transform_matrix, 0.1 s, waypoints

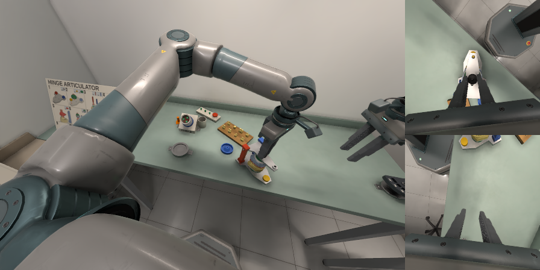R 601 -317 171, 0 1 -100, 97 26 0, 38. L 513 -53 123, 0 0 -100, -87 49 0, 26. Base. Head 25 47. Camera 127 33 563, 62 29 -73, 43 -90 0
right matrix: -0.257 0.966 0.003 0.601 0.966 0.257 0.007 -0.317 0.006 0.005 -1.000 0.171; gripper: 0.038
left matrix: -0.486 -0.874 0.004 0.513 -0.874 0.486 0.001 -0.053 -0.003 -0.003 -1.000 0.123; gripper: 0.026
base: 0.000 0.000 0.000
head: 0.442 0.817

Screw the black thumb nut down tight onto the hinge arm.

right matrix: -0.261 0.965 0.001 0.602 0.965 0.261 0.010 -0.317 0.009 0.004 -1.000 0.171
left matrix: -0.505 -0.863 0.000 0.513 -0.863 0.505 0.002 -0.053 -0.002 0.001 -1.000 0.116; gripper: 0.000
base: 0.000 0.001 0.000
head: 0.435 0.816
